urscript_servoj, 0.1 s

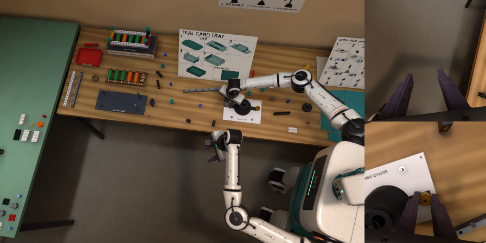R joints 67 42 -89 60 -98 70 121, 545 -360 29, 0 -1 -100, 98 -20 0, 23. L joints 79 -1 -78 72 56 -103 -75, 542 -4 225, 27 21 -94, 62 -78 0, 50. Torso joints 385. Base. Camera 512 253 1524, 15 -27 -95, -92 -38 -4
servoj([1.1751, 0.7301, -1.5529, 1.0474, -1.7118, 1.2176, 2.1082]) # right
rq_move(209) # right
servoj([1.3740, -0.0158, -1.3614, 1.2480, 0.9779, -1.8022, -1.3082]) # left
rq_move(156) # left
set_torso([0.385])
set_base([0.000, 0.000, 0.0000])

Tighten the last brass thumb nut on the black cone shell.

servoj([1.1665, 0.7333, -1.5410, 1.0574, -1.7287, 1.2169, 2.4050]) # right
rq_move(179) # right
set_base([0.000, 0.000, 0.0001])
